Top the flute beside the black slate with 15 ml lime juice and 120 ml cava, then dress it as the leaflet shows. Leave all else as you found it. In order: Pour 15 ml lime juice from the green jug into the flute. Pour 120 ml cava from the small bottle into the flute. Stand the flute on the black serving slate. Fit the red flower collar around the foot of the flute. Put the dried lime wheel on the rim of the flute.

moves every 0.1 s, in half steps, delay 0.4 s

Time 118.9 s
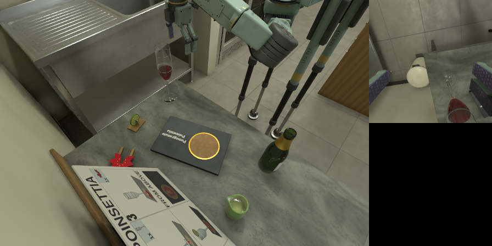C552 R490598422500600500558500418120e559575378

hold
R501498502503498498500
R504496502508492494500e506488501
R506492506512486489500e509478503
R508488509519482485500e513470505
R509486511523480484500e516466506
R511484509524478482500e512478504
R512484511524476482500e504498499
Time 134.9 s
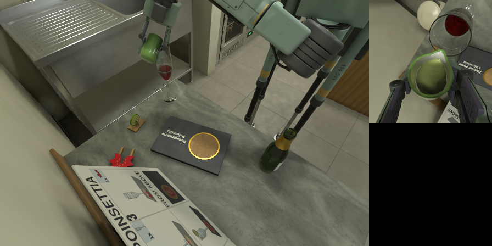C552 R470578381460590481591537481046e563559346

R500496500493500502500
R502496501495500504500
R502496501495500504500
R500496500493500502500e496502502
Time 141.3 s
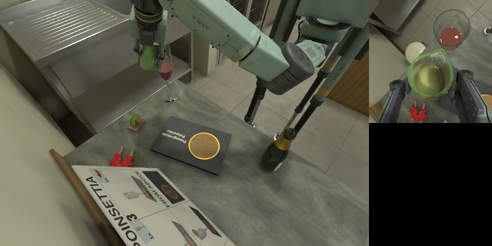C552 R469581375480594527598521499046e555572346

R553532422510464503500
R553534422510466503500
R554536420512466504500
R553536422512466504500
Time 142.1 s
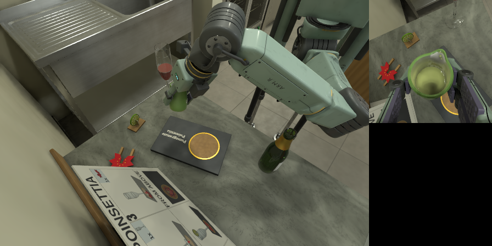C552 R490594344461588527584523549046e588588325

R550540419512464504500
R547540423512466504500
R546540421512464507500
R543540425512464507500
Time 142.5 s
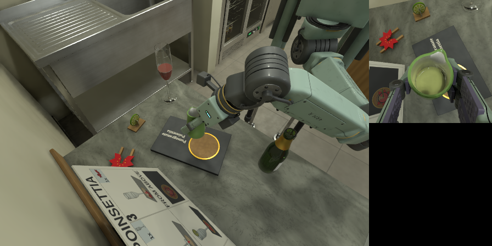C552 R502603327451584523567520571046e606598321

R541538428512466504500
R539540427514466505500
R535538428514466505500
R534538430514466505500
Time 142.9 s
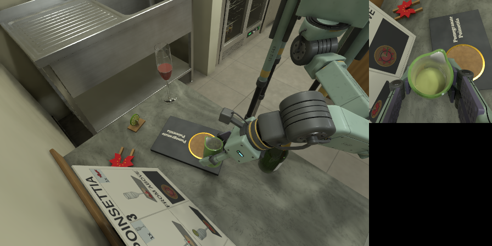C552 R512612310442580516545515588046e621608322

R530536435512466504500
R527536442512470504500
R517540462508480503500
R507542481504488501500
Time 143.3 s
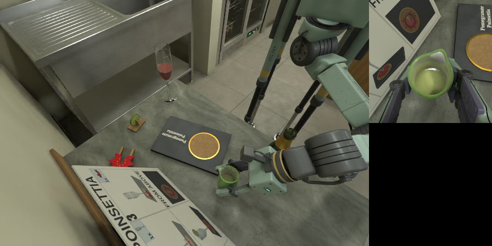C552 R520620294435576509520506598046e630616324

R502536494
R501526498
R500514500
R499504502
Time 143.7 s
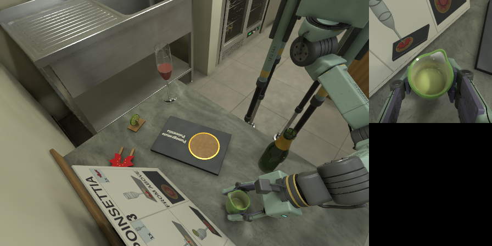C552 R525629283432573502502499600046e635622327

hold
hold
R500502500500500500527
hold
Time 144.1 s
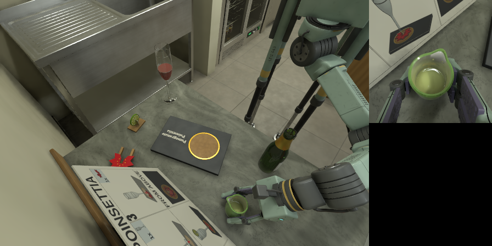C552 R525634283432574501500499600046e636625328

hold
hold
hold
hold
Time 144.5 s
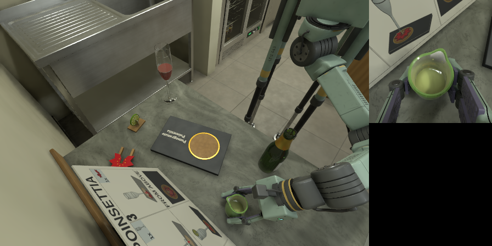C552 R525634283433574501500499600051e636625328

hold
hold
R510482500
R520460500
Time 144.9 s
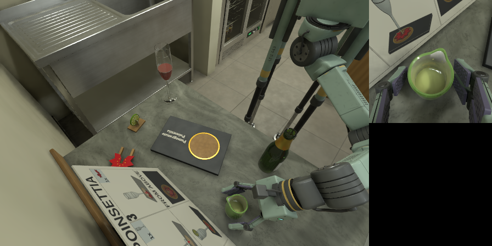C552 R525634283433574501500499600073e636625328

R530438500499500502500
R534424506
R527418521500494503500e518470499
R519414540500490503503e523474503
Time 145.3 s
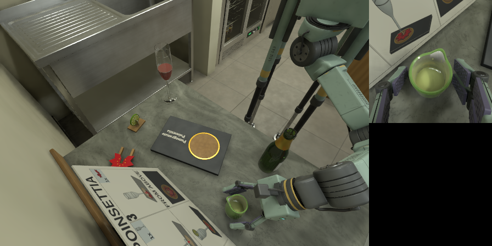C552 R526631283433574501500499600073e636624328

R516418558499486504500
R519424570498484506506
R526440581498484509500
R534458584500484510504
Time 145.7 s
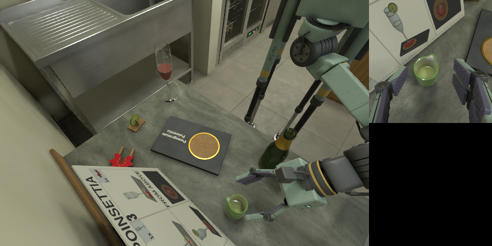C552 R532615286431573499497499600073e640618327

R547488579499484512500
R559520571499486512504
R563550549499490512500
R560566524500494510500
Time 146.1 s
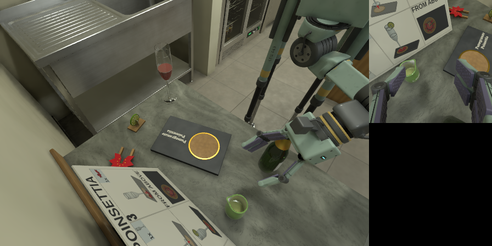C552 R537600302428569489485501599080e648613330

R547562508499496507500e531588562
R530544500
R514522498502500501500
hold
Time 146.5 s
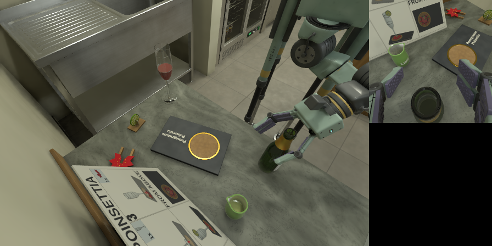C552 R550606315424562480475501597086e662623340

hold
R500500500
hold
hold
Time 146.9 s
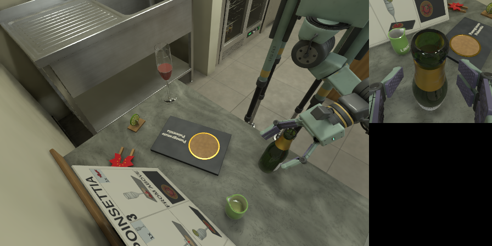C552 R555613315423560479474500597086e667637350

R501500498
R501502498
hold
hold
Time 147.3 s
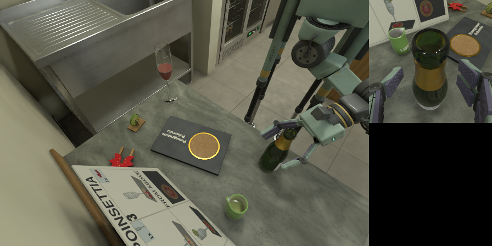C552 R556613315423560479474500597086e667637350

hold
R500514500500500500497
R500530500498500499492
R500542500
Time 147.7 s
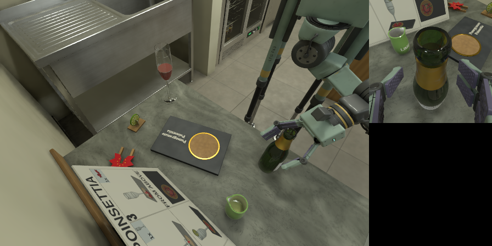C552 R556614315423560479474500597086e667637350

R500546500500500500493
R502542501
R502534501
R500518500
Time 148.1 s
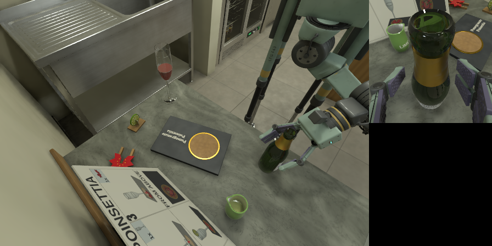C552 R556618315423560479474500597079e667639352

R500506500
hold
R500500500500500500468
hold
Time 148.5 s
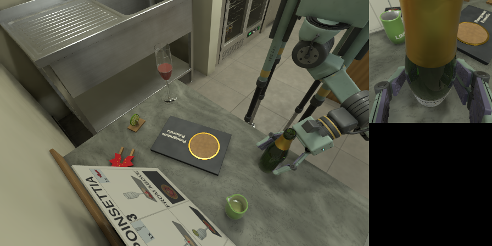C552 R556626315423560479474500597074e667647357

hold
hold
hold
hold
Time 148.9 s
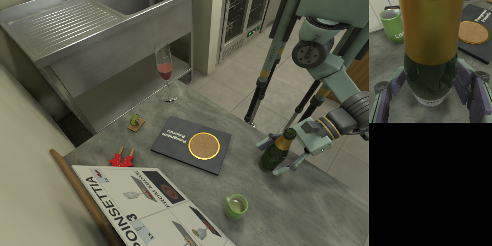C552 R556626315423560479474500597074e667647357

hold
hold
hold
hold
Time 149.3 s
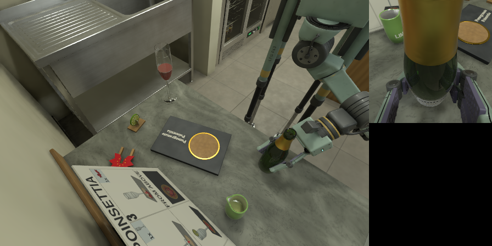C552 R556626315423560479474500597053e666647357

R500480500
R496460502
R479448511496506499500
R456444524491514498500
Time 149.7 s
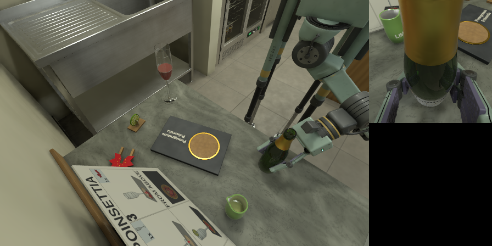C552 R556626315423560479474500597053e666647357

R432452536484518498500
R416462544480522500500
R407468549479524501500
R407470549479524501500
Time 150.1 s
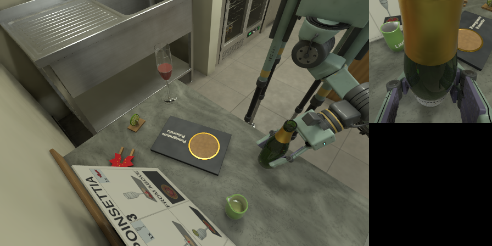C552 R553618317423560481477502597053e666641352

R405472551476524502500
R407472549476524502500
R405472548476524502500
R408474548476522502500
